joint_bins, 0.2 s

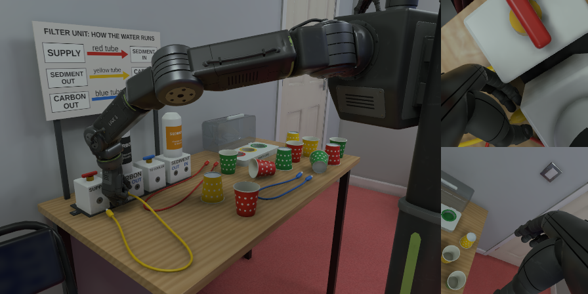R joints 24 136 2 103 133 -69 11, 380 -377 573, 0 0 -100, 100 0 0, 81, tips 13 -10 103, 18 89 104, 3 90 105, -11 90 102, -24 88 86. L joints 74 66 -113 53 125 -54 90, 486 525 45, 35 -68 -65, 28 -58 76, 24, tips 13 -21 105, 20 -58 105, 6 -58 105, -9 -34 55, -18 -33 50. Torso joints 728. Base. Camera -362 755 418, 80 -53 -27, -55 -84 1

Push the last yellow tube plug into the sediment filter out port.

129 128 128 128 128 128 128 255 128 128 128 128 128 128 128 128 128 128 128 128 128 128 128 144 148 122 153 105 128 140 75 128 128 128 128 128 128 128 128 128 128 128 128 128 128 128 128 128 128 128
